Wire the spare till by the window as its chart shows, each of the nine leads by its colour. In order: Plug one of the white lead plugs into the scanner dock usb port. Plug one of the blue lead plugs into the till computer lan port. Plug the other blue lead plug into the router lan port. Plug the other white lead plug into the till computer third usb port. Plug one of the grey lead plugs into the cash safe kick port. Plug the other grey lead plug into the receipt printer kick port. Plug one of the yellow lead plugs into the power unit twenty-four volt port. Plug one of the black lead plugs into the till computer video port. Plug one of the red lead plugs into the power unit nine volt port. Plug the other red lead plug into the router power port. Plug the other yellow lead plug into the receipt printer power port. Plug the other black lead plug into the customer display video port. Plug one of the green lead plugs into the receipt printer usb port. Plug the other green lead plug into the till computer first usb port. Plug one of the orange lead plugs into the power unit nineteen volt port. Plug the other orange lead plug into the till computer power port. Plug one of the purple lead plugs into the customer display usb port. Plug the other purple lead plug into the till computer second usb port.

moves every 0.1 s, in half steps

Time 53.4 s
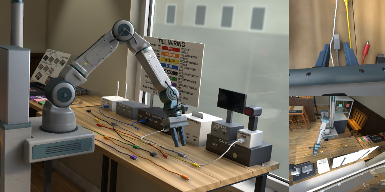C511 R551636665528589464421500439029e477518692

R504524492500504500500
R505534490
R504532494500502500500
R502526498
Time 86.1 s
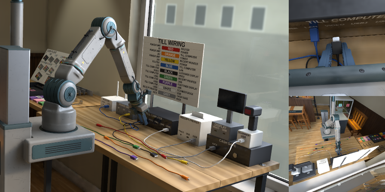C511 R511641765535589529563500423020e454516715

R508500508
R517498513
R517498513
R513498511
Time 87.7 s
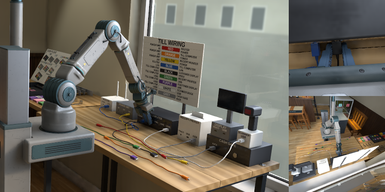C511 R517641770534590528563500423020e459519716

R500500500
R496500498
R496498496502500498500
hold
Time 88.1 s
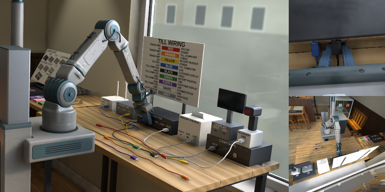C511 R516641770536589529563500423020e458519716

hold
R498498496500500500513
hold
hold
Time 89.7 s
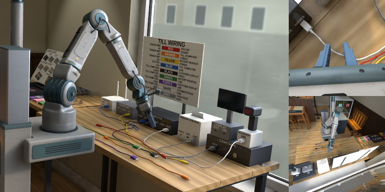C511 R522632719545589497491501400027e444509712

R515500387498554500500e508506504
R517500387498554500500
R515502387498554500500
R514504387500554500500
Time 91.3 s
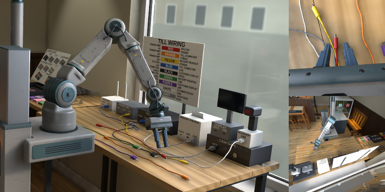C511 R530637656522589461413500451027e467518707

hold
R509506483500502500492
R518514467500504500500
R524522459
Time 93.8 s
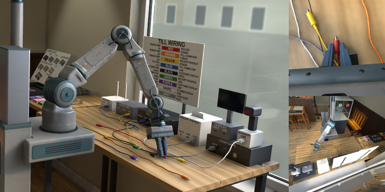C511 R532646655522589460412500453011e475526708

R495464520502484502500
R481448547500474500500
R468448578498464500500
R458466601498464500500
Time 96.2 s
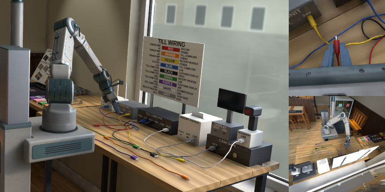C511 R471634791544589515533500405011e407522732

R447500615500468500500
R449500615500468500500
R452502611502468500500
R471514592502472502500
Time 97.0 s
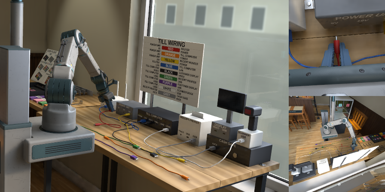C511 R462640824536589529563499422011e413535743

hold
R500500498
hold
R502500500
R508498506502500500500
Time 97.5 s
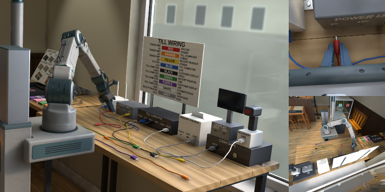C511 R462641824536589529563500423011e413536743

R515498511502500498500
R517498513
R513498509
R510500507
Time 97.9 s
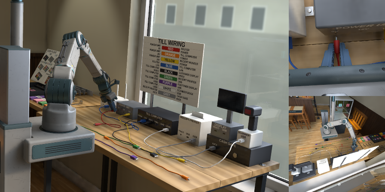C511 R465640826537588530563500422011e415537744

R508502506
R508502506
R508502506
R510502507
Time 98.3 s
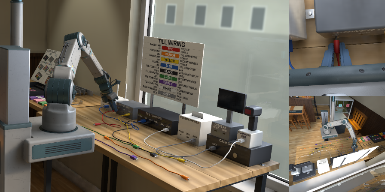C511 R466640828537588530563500423011e416538745

R515502509
R519502513
R521502517502500500500
R521502515
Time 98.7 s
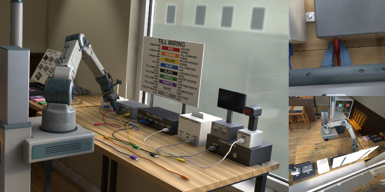C511 R468640829536589529563499423011e418540746

hold
hold
R510502505
R506500502
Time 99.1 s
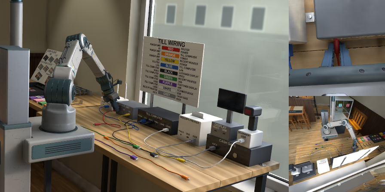C511 R468640829536589529563500423011e419540746

R502500498
R498500496
R498500494
hold
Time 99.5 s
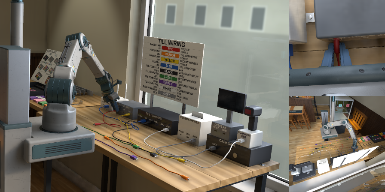C511 R468640829537588531564500423011e418539745

hold
R500500494498500500513
R498500496
hold
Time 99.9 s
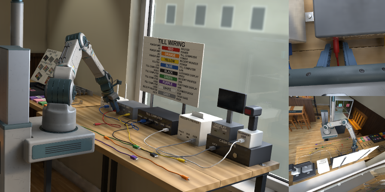C511 R467641828537588530564500423024e418539745

hold
R496490496
R494474492
R491464484500488500500
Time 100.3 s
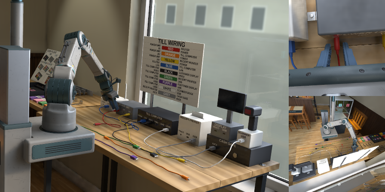C511 R466637827536588531565500424024e417537744

R488468473500466500500
R486478465500450500503
R484486465500444502500
R484492467498444502500
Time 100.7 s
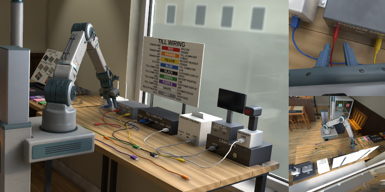C511 R463633820523588541588500452027e426525735

R486494467498446502500
R486494465500446502500
R486492465500444502500
R486494465500444502500
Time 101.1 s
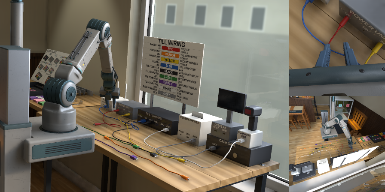C511 R460631813504588547600499491027e446520724

R486496467500444502500
R486498467500444502500
R488498465500446502500
R488500463500446502500
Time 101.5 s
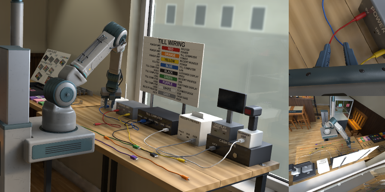C511 R457631805485588544595500532027e467523713

R488500465500444500500
R490502465500444500500
R490502463500446502500
R490500463500446502500
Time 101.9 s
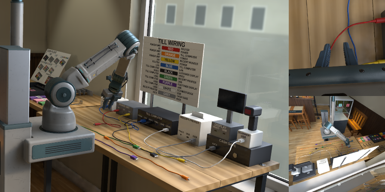C511 R455631797469588534573500568027e482531704

R490500463500446500500
R488502461500446500500
R488504461500444500500
R490502461498444500500
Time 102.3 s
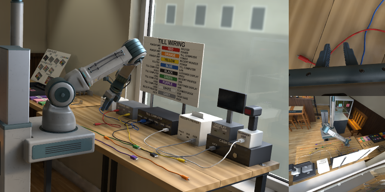C511 R452632788457589519539500592027e491539700

R492502460498446498500
R492502460500446498500
R492502460500444500500
R494502460500444500500
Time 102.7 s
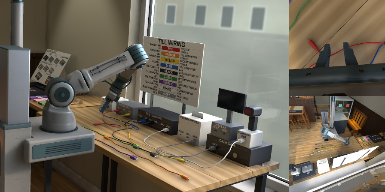C511 R451632780454589499498500600027e494545700

R494502460500446500500
R494502458500446500500
R493506454500446498500
R493512456500450498500
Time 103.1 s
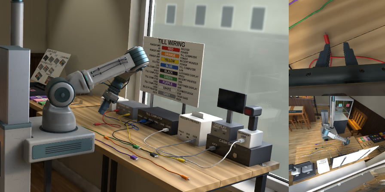C511 R449633770459589482459500591027e495548702

R492514458500458500500
R494516464500468500500
R496514472500478500500e504510500
R497508484498486500500e504510500
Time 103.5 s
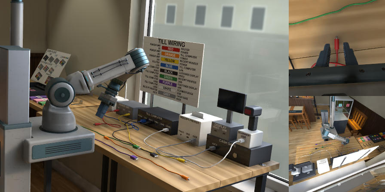C511 R448636763463589473440500580027e495550702

R500502494
R500500498
hold
hold
R496520500500508500494
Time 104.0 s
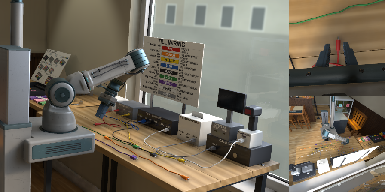C511 R448636763464589472439500579027e495550702

R492538498500514500500
R494542498500512500500
R498534498
R498524500502502500500
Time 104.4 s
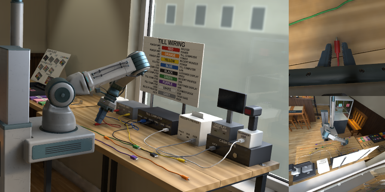C511 R447644763462589475445500584021e496554703

R500516500
R500508500
hold
R500502500500500500478
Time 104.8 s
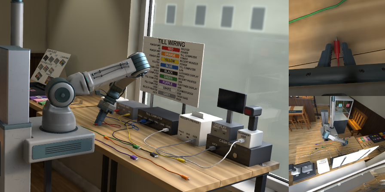C511 R447646763462589475445500584021e497555703

hold
hold
hold
hold
hold
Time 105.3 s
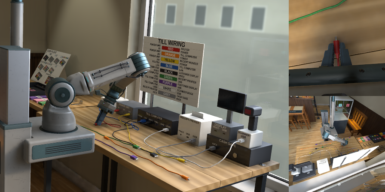C511 R447646762462589475445500584011e497555703

R498486506500510500500
R497470514498522500500
R494452526498538498500
R490446541498550498500
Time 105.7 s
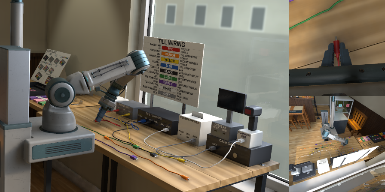C511 R446641766459589481460501592011e496550702

R487460553496554500500
R485482561496556502500
R486494565498556500500e487492517
R486496565498556500500e483490521
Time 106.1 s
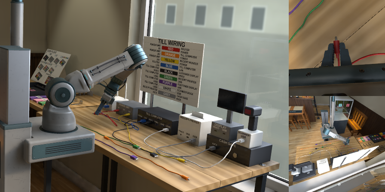C511 R443635778455589497500504600011e492546704

R486498565498556500500
R486500567498556502500
R486498565498556502500
R488498565496556502500
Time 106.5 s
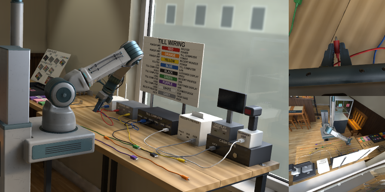C511 R440635793456589514541506591011e487542709

R488498565496556500500
R488498565498556502500
R490498565498556502500
R492498563498556502500
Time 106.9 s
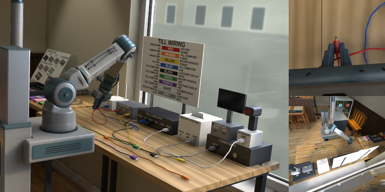C511 R438635807464589529575509565011e477537717

R490498563498556502500
R490500563500556502500
R490500563500556502500
R490498563498556502500
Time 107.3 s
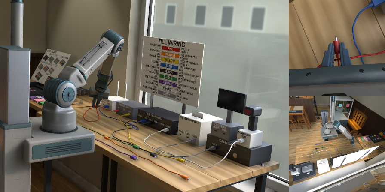C511 R435634821477588541595511529011e461532727

R491500561498556502500
R493500560500556502500
R491500561500556502500
R491500561500556502500
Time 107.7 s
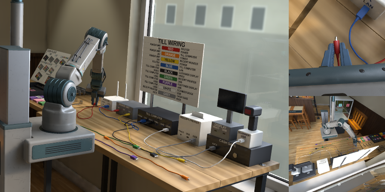C511 R433634835494588547598514487011e440531736

R491500559500556500500
R493500558500556500500
R493502558502556502500
R497506556502556502500e428562538
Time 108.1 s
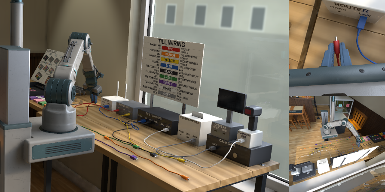C511 R431634848512588546584516448011e420539745

R505516546502548500500e450568537
R514526535502536500500
R519532523502526500500
R519530515502518500500
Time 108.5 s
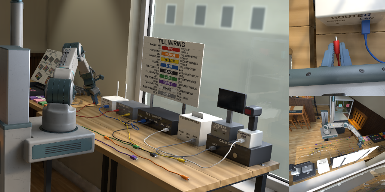C511 R434638856524588542565517426011e412552751

R510518507500508500500
R506506502500502500500
R502500498
hold
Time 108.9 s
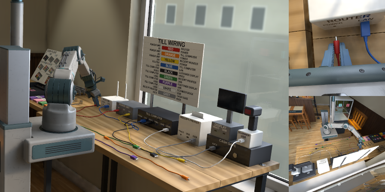C511 R435641857526587541563517424011e412556753

R500498500
R510498505
R517496511502500498500
R517498511
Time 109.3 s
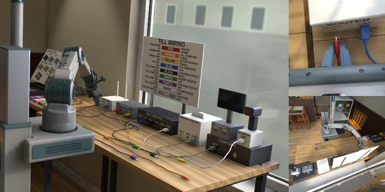C511 R437640858526587541563517424011e413557753

R513498509
R510500507
R510502507
R508502506
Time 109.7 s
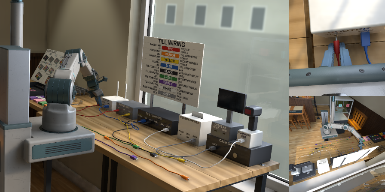C511 R439640860527587542563517424011e415559754

R508500506
R510500505
R513502509
R517500511
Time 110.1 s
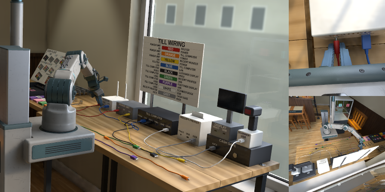C511 R440640861526587542563517424011e416562754

R523500515
R523500515
R519500511502502498500
hold
